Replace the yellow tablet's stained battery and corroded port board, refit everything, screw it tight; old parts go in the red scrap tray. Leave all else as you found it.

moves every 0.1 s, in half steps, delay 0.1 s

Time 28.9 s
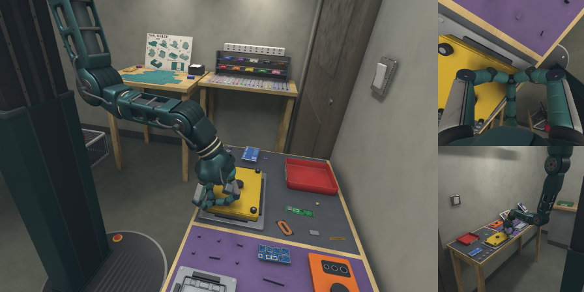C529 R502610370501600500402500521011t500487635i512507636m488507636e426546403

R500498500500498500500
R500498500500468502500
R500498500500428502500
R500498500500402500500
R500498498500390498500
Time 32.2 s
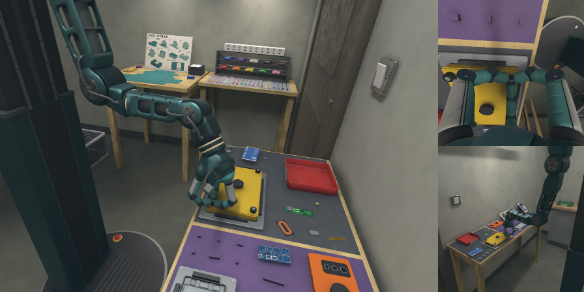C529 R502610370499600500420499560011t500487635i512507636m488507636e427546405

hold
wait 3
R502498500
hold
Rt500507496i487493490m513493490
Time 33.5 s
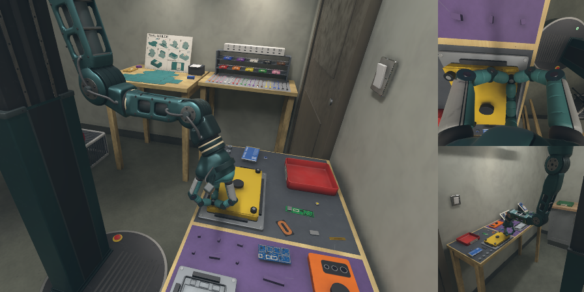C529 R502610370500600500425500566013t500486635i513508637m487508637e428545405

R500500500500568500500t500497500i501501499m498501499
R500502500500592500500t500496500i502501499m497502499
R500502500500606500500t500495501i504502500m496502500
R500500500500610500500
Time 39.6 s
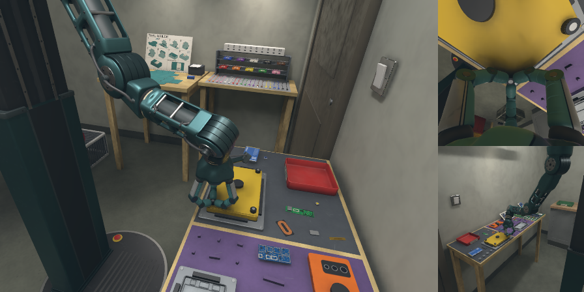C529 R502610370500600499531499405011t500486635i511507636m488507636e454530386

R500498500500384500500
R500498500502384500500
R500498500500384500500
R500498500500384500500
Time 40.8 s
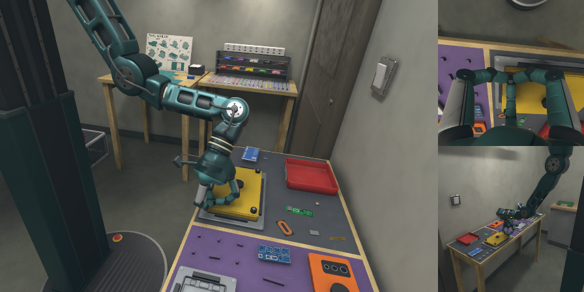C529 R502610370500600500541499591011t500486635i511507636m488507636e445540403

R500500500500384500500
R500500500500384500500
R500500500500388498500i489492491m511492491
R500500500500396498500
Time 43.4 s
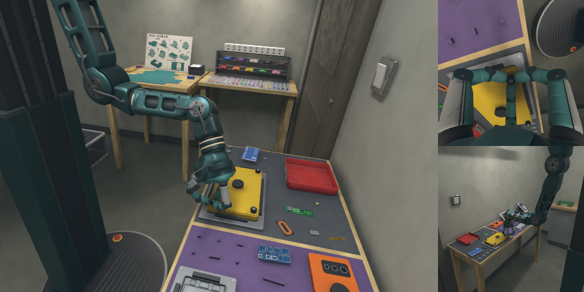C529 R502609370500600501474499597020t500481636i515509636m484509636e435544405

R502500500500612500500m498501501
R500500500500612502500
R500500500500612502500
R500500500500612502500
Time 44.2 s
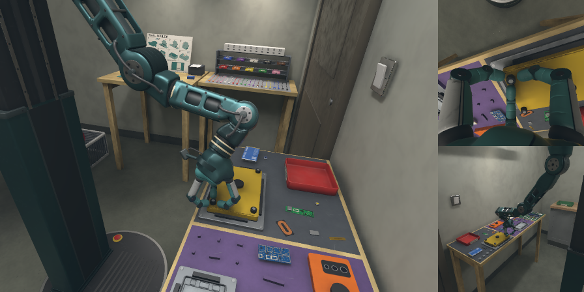C529 R502610370501600500595499532025t500480636i518510636m482510636e461528394

R501498498500612500500
R500500498500610500500
R498500499500610500500
R498500500500612500500
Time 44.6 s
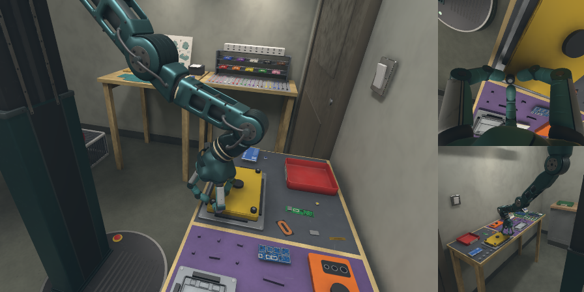C529 R502610370500600499584500446025t500480636i518510636m482510636e464524386

R498500500502612500500
R500500500501610498500
R500500500500610500500
R498500500500610500500
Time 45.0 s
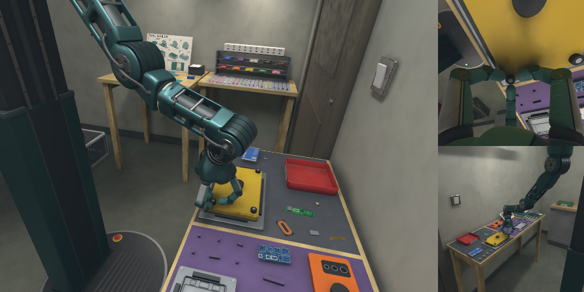C529 R502610370500600500529500404025t500480636i518510636m482510636e453531385

R498500500500612500500
R498500500500612498500
R498500500500610498500
R498500500500610500500
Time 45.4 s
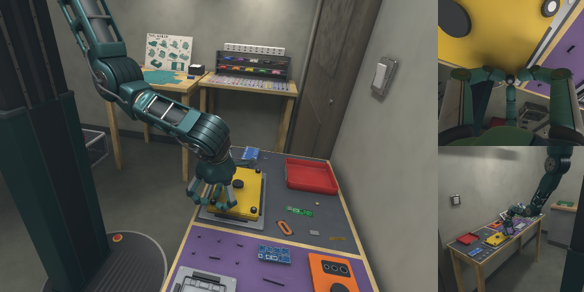C529 R502610369500600500451499413025t500480636i518510636m482510636e439540392

R499500502500610500500
R500502502500610500500
R500502502500608498500
R500500500500604498500
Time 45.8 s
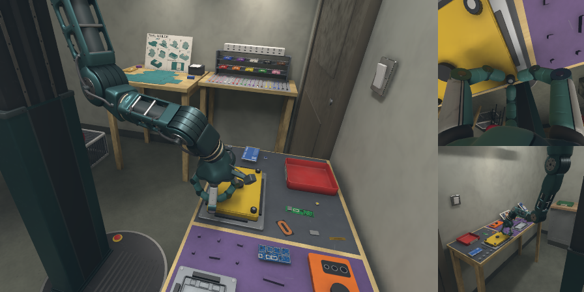C529 R502610370499600500401499483025t500480636i518510636m482510636e429545400

R500498502500584498500
R502498501500546498500
hold
R500502500
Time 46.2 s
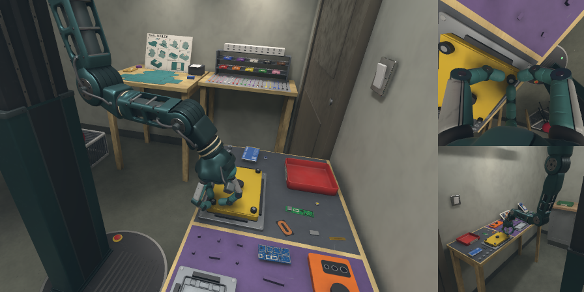C529 R503609370501600500402501521025t500480636i518510636m482510636e426546403

hold
Rt500506500i496498500m504498500
hold
Rt500505500i496498500m504497500
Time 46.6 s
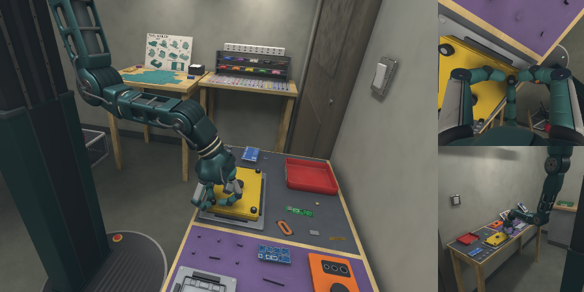C529 R502610370501600500402500521020t500483636i516509636m484509637e426546403

Rt500504500i496498500m504497500
Rt500504500i496498500m504497500
Rt500499500i496498500m500500499
Rt500502497i496498497m505497496
Rt500506495i492495493m510494493
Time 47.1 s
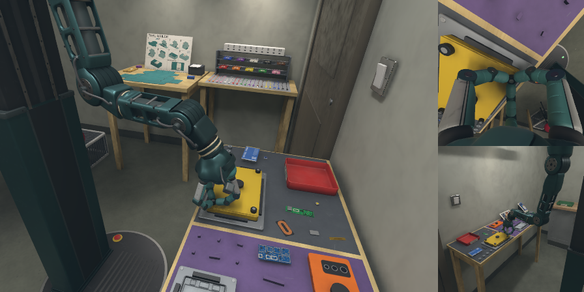C529 R502609370500600500402500521013t500486637i513507637m486508637e426546403

Rt500507495i492495493m510494493
Rt500506496m509495494
R500500500500482500500
R500500500500444502500
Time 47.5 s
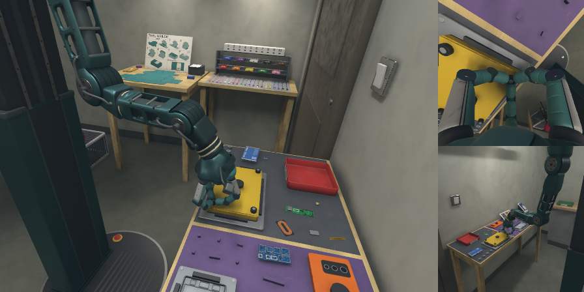C529 R502610370500600500402500520011t500487636i512507636m487507636e427545403

R500500500500412502500
R500500500500394500500
R500500498500386498500t500507496i491495493m510494493
R500500498500382498500t500508495i490494492m511493491
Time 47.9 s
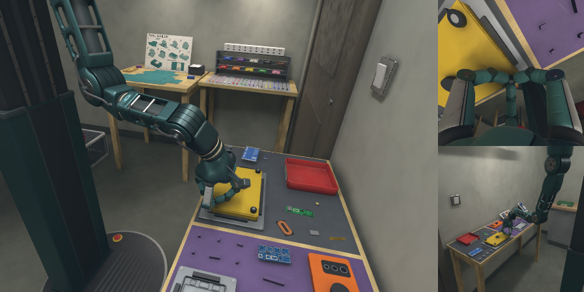C529 R502610370499600500414499449011t500487636i512507636m488507636e433543397

R500500498500382500500i489493491m512493491
R500500498500382502500
R500500498500384502500
R501500498500384500500
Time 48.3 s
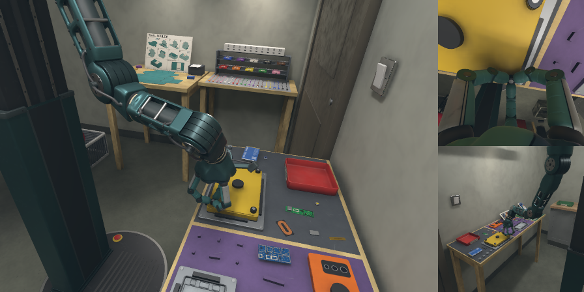C529 R502610370500600500481500402011t500487636i512507636m488507636e446536388

R501500498500384500500
R501500498500384500500
R501500498499382502500
R501498498498382500500
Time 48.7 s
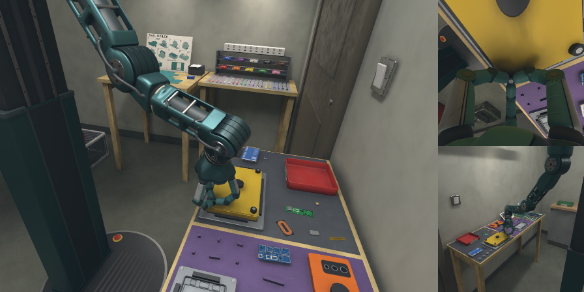C529 R502610370500600500560500420011t500487636i512507636m488507636e459526385

R501498498498382500500
R501498498498384500500
R501500498498384500500
R502500500498384500500
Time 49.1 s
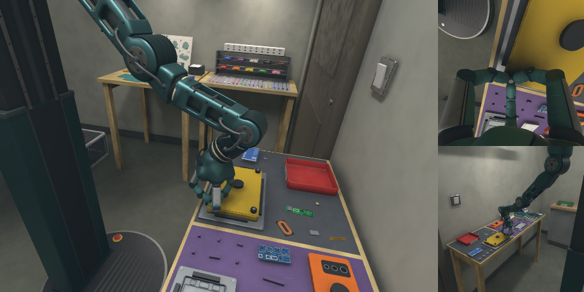C529 R502610370500600500600500491011t500487636i512507636m488507636e464525390

R502500500500382500500
R502500500500382500500
R502500500500382498500
R502500500498382499500
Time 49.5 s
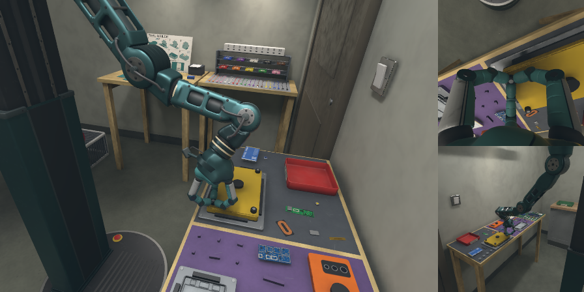C529 R502610370500600501573499568011t500487636i512507636m488507636e454534399

R502500501498384499500
R502500501500384500500
R500500502500384500500
R500500500500384500500
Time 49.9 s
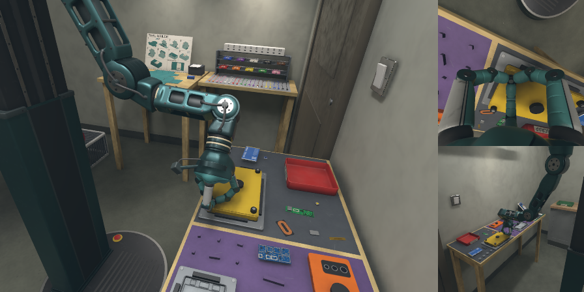C529 R502609370500600500508500600011t500487636i512507636m488507636e439542404

R500500500500386498500
R500500500500392498500
R500500500500400498500i489493491m511492491
R500496500500430500500i489493491m511492491
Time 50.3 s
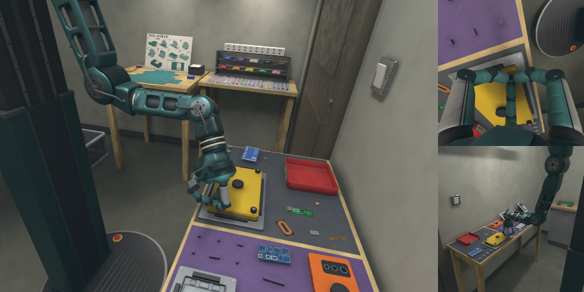C529 R502609370500600501435500576011t500487636i512507636m488507636e428545405

R500492500498468500500i489493491m511492491
R500488500i490493491m511492491
R498482500500500500500t500505497i493495494m508494494
R498484500i493495494m508494494
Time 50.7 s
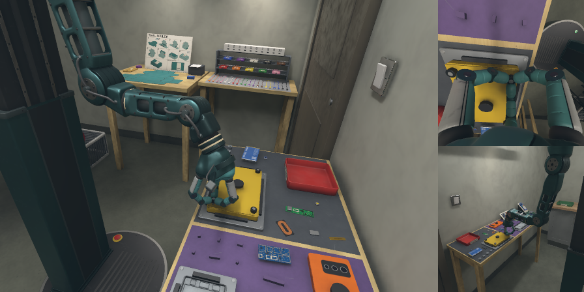C529 R502607370500600500419500559011t500487636i512507636m488507636e427546405

Ri493495494m508494494
Ri493495494m508494494
Ri493495494m508494494
Ri493495494m507494494
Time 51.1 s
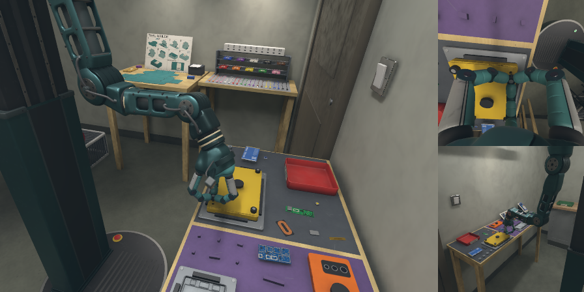C529 R502606370500600500419500559011t500487636i512507636m488507636e427546405

Ri493495494m507494494
Ri493495494m507494494
R502502500i493495494m508494494
Ri493495494m508493494
Ri493495494m507493494
Ri493494494m507493494
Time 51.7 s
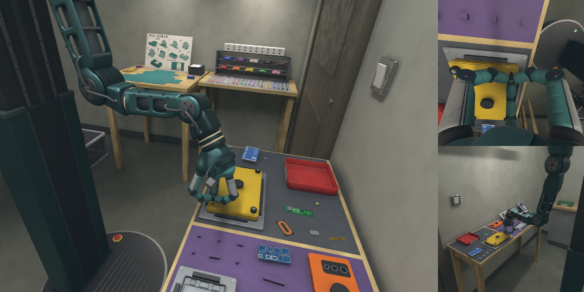C529 R502606370500600500419500559011t500487636i512507635m488507636e427546405

Ri493494494m507493494
R500494506500498500500i493494494m507493494
R502482522500496500500i493494494m507493494
R506474546500490500500i493494494m507493494
R512482578500484500500i493494494m507493494
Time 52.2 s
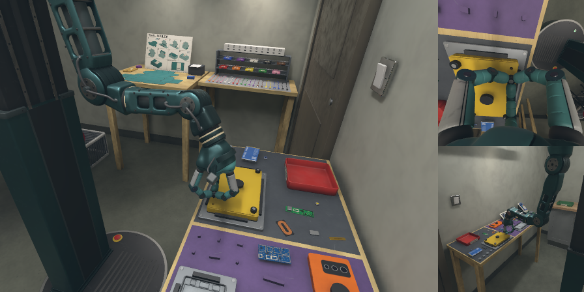C529 R503603374500600500417500556011t500487636i512507635m488507636e426546406

R516494601500478500500i493494494m507493494
R517500613500476500500i493494494m507493494
R519500613502478500500i493494494m507493494
R519500613502478500500i492494494m508493494
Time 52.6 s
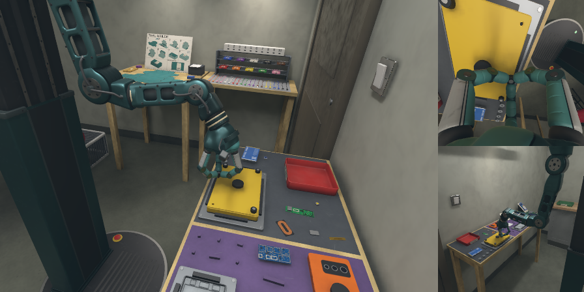C529 R506602397500600500410500543011t500487636i512507635m488507636e425546411

R518500611502476500500t500506497i491493493m509492493
R516500611500476500500t500505498i493494494m508493494
R518504609502478501500t500506497i491493493m509492493
R515518599502480501500t500505497i493494494m508493494
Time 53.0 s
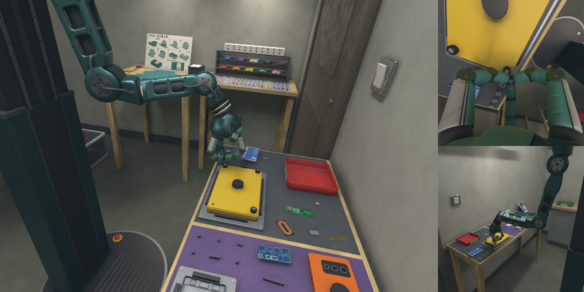C529 R510603420500600500404500527011t500487636i512507636m488507636e428546415

R512530579502484500500t500506496i491493492m509492492
R508538546502490500500t500507495i490493491m510491491
R504534515i490492491m510491491
R500520500t500506496i491493492m509492492
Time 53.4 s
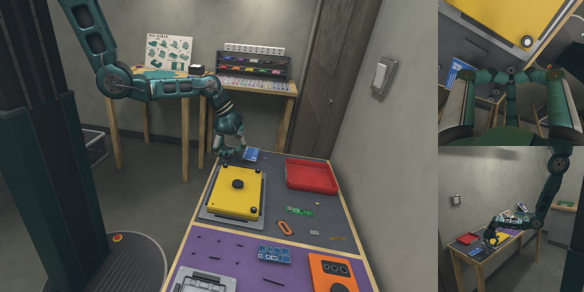C529 R512610431500600500402499519011t500487636i512507635m488507636e431545417

Rt500505497i493494494m507493494
Ri493494494m507493494
Ri493494494m507493494
R500504500i493494494m507493494
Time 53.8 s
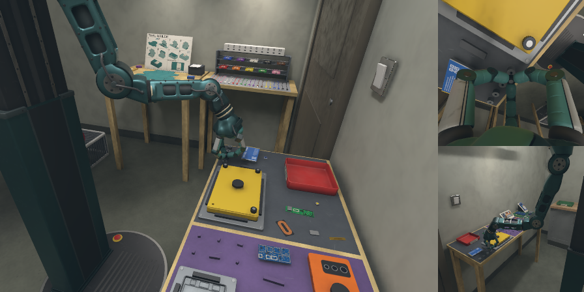C529 R512610431500600501402500519011t500487636i512507635m488507636e431545417

R498514500498500499500i493494494m507493494
R498524500i493494494m507493494
R499524502i493494494m507493494
R500518500i493494494m507493494
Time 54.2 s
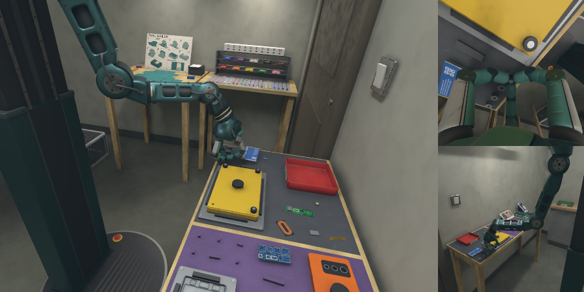C529 R512614431500600500402500519011t500487636i512507635m488507636e431545418

Ri493494494m507493494
Ri493494494m507492494
R500504500t500506497i492493493m509492493
Rt500507496i490492492m510491492
Rt500505497i493495495m507494495
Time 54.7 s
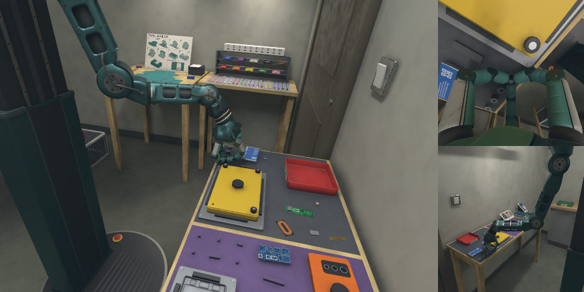C529 R512615431501600500402501519011t500487636i512507635m487507636e431545418

Rt500501499i498499499m502498499
Rt500499500i501500500m499500500
Rt500498500i501501500m499501500
Rt500498500i502501500m498501500
Rt500497500i502501500m498501500
Rt500494500i505503500m495503500
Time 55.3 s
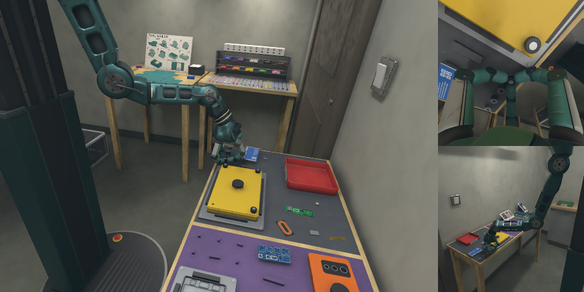C529 R512615431500600500402501519017t500483636i515508635m485509636e431545418

Rm496502500
Rt500497501i503502501
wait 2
R500498500
R500494500
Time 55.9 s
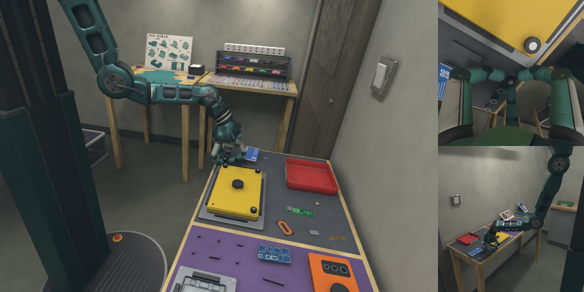C529 R512615431501600500402501519026t500479637i518511636m482511636e431545418

R500482500m500500501
R500468498500502500500
R499448490500510500500
R499442480500518500500
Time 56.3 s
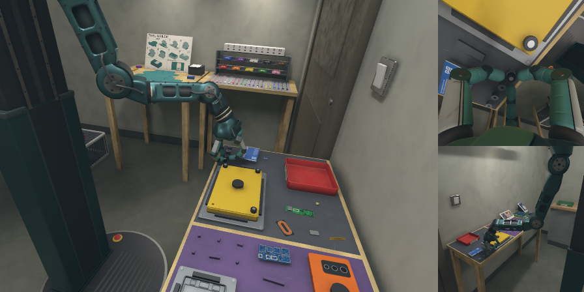C529 R512611431501600500402501520026t500479637i518511636m481511637e430545417

R500460469500526500500
R499484465500532502500
R501496463500534502500
R501498463498534500500
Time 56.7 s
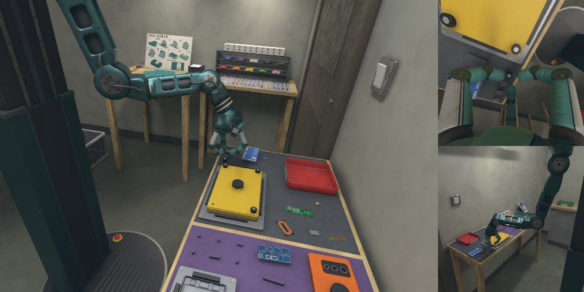C529 R511603424500600500408500539026t500479637i518511636m482511637e431545417

R500500461498536500500
R499504463500534500500
R498518469500528500500
R500528477498520500500
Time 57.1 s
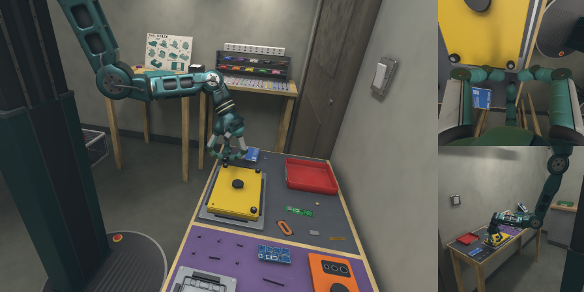C529 R511604417500600500420500560026t500479637i518511636m482511637e432545416

R501532487
R501526496500516500500
R498516500500552500500
R500504502500590500500
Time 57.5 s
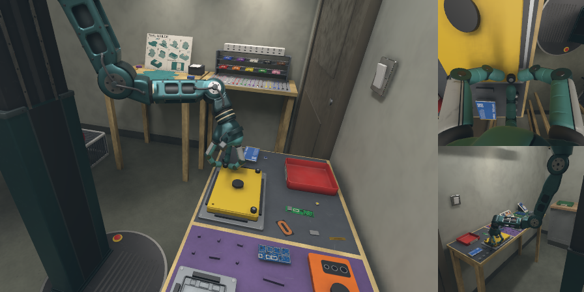C529 R511610414500600500430500571026t500479637i518511636m482511637e435544416

R502500501500606500500
R502498501500610500500
R502500500500610500500
R502498500500610500500
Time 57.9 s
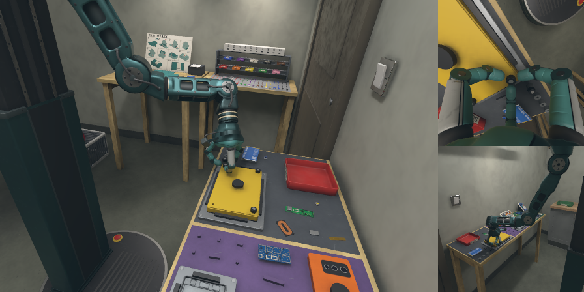C529 R511610414500600500498500600026t500479637i518511636m482511637e449538420

R500498498499610502500
R500498500500610502500
R500500500500610500500
R501500498500610500500
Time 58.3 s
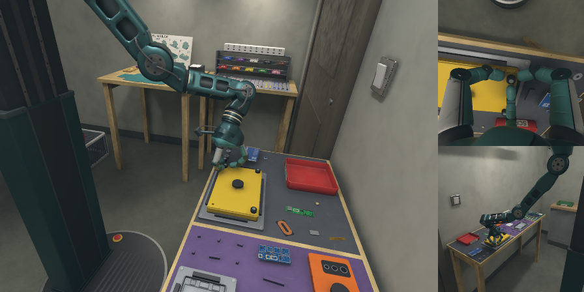C529 R511610415500600500569500572026t500479637i518511636m482511637e464528418

R501498498500608502500
R500498498500596502500
R500500498500558500500
R500500498
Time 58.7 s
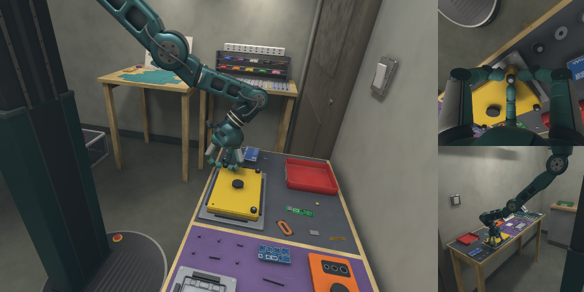C529 R511610414499600500600501506026t500479637i518511636m482511637e470523414

hold
hold
Rt500504500i497498500m504498500
Rt500505500i496498500m505497500
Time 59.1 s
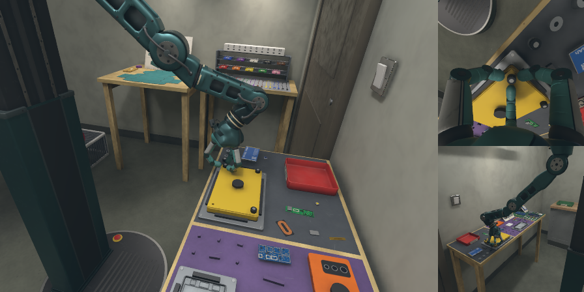C529 R511610414500600500600500505025t500479637i518511636m482511637e470523413

Rt500505500i496498500
Rt500504500i496498500m505497500
Rt500504500i496498500m505497500
Rt500499500i499500500m505497500
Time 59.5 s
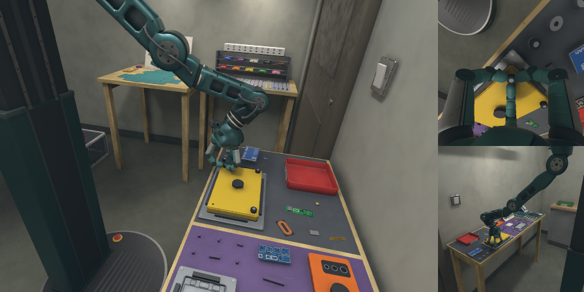C529 R511610414500600500600500506013t500485637i514508637m488507638e470523413

Rt500503498i495497497m505497496
Rt500508494i489493491m511493490
R500500502500486500500t500511492i486492488m514492487
R500500502500446500500
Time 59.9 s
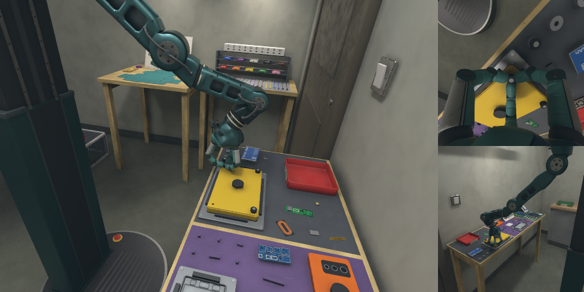C529 R511610414500600500600500509011t500486636i513507636m489506636e470523414

R500498502500406500500t500509494i487492490
R499498502500388500500i486492489
R498498500500384500500t500511492i484491487m515491486
R498498500500384500500t500512491i483490485m517490484
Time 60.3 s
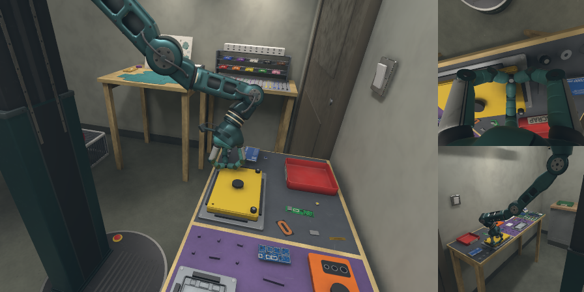C529 R512610414500600501568500573011t500487636i513507636m489506636e462529419

R498498500498384499500t500513490i481489484m518489483
R498498500498384499500
R498498500500384500500
R498498499500384500500
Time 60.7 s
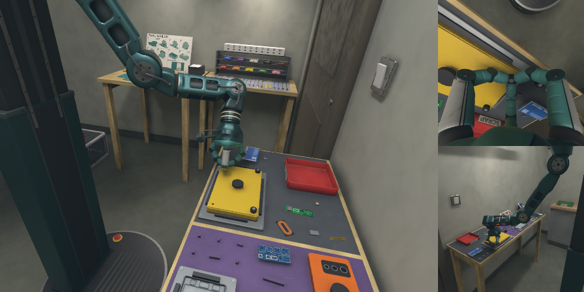C529 R512610414499600500492500600010t500487636i513507636m489506636e447539419

R498500499500384498500
R498500499500384498500
R498498499500388498500
R498498499501394498500
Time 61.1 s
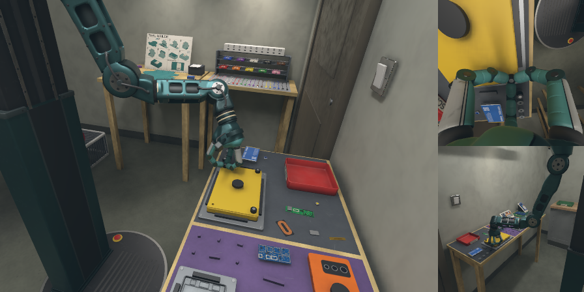C529 R511610415499600499421500562010t500487636i513507636m489506636e433544416

R498500499502404500500
R500498498501434498500
hold
hold
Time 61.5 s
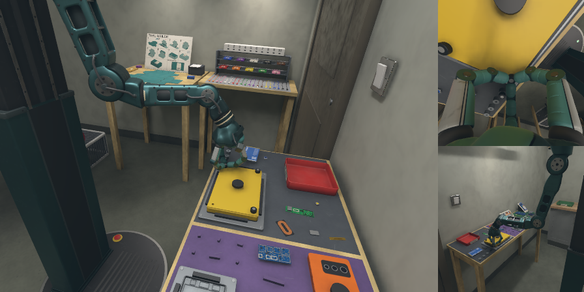C529 R511610415500600499402500518010t500487636i513507636m489506636e428546413

R500498498500500500500
hold
Rt500511492i484490486m516491485
R500498498502506500500t500505497i493496495m507496495
